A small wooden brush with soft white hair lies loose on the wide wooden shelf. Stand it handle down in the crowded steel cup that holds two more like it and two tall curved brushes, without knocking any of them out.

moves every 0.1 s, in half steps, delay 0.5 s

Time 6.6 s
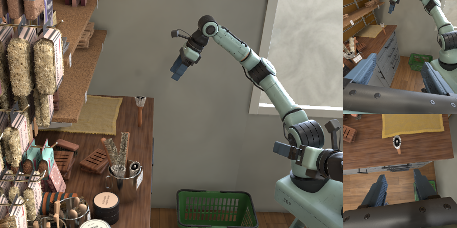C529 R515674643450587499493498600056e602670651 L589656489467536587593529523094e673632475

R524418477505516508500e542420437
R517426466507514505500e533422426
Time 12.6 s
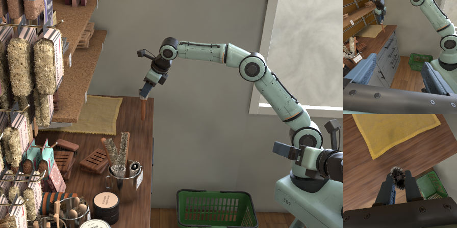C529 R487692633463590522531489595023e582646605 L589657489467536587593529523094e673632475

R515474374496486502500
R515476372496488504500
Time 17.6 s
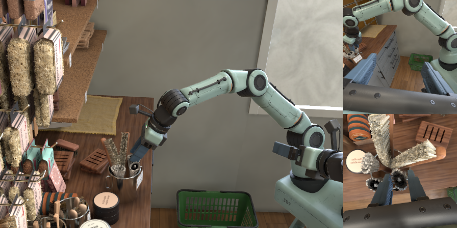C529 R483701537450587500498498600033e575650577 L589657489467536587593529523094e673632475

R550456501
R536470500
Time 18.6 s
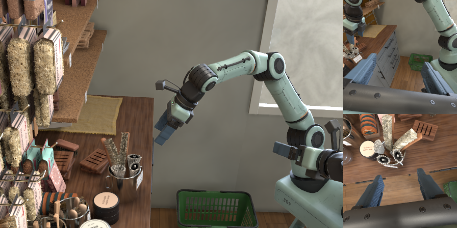C529 R501681537450586500498499600070e589637584 L589657489467536587593529523094e673632475

hold
hold
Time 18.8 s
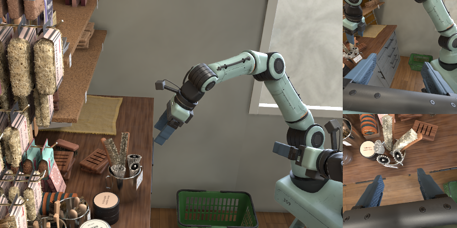C529 R501680537450586500498499600070e589637584 L589657489467536587593529523094e673632475

hold
hold
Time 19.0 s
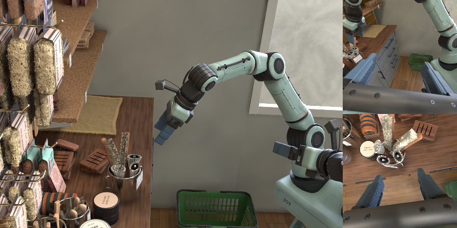C529 R501680537450586500498499600070e589637584 L589657489467536587593529523094e673632475

hold
hold
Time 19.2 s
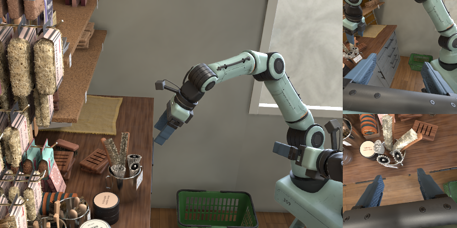C529 R501681537450586500498499600070e589637584 L589657489467536587593529523094e673632475

hold
hold
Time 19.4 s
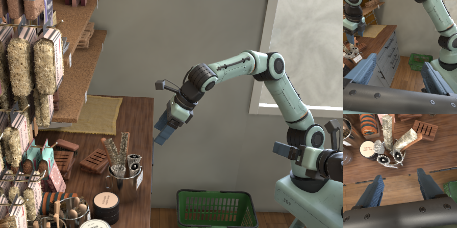C529 R501681537450586500498499600070e589637584 L589657489467536587593529523094e673632475

done
